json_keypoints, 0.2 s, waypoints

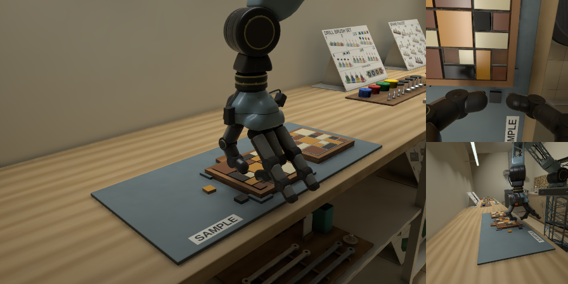R 666 140 58, -1 0 -100, -95 31 0, 23, tips 0 -24 158, 30 124 158, 0 22 160, -30 122 160. Camera 378 738 376, 50 -79 -35, -85 -52 -3
{"arm": {"points": [666.6, 140.5, 178.4, 686.3, 133.5, 58.3, 645.5, 146.7, 58.5], "thumb": [0.0, -24.3, 157.9], "index": [30.3, 123.6, 158.1], "middle": [0.0, 21.9, 160.4], "ring": [-30.3, 121.8, 159.7]}}

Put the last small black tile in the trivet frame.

{"arm": {"points": [675.0, 163.0, 170.7, 694.9, 156.8, 50.5, 653.8, 170.5, 50.8], "thumb": [0.0, -23.9, 158.1], "index": [30.3, 124.3, 157.2], "middle": [0.0, 21.8, 159.8], "ring": [-30.3, 125.1, 156.6]}}
